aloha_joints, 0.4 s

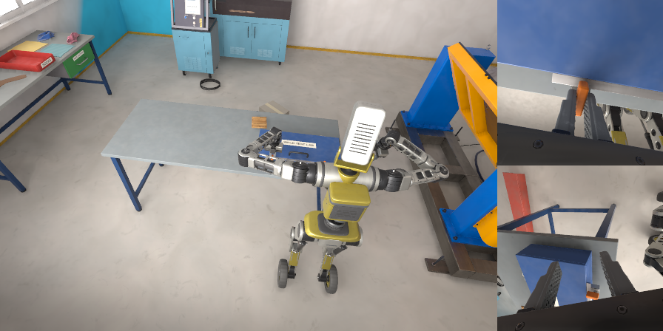R joints 66 69 -45 136 -94 97 144, 358 -234 253, 32 12 -94, -93 -12 -34, 52. L joints 68 71 -74 107 -98 87 30, 405 347 110, 0 0 -100, -9 -100 0, 12. Torso joints 423. Base. Camera -873 406 1386, 68 5 -73, 10 -99 2
[1.182, 1.238, -1.299, 1.868, -1.719, 1.513, 0.527, 0.11, 1.148, 1.208, -0.784, 2.382, -1.635, 1.685, 2.517, 0.48, 0.423, 0.000, 0.000, 0.000]

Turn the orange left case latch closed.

[1.180, 1.236, -1.296, 1.868, -1.715, 1.514, 0.564, 0.00, 1.147, 1.211, -0.783, 2.383, -1.634, 1.683, 2.515, 0.48, 0.423, 0.000, 0.000, 0.000]
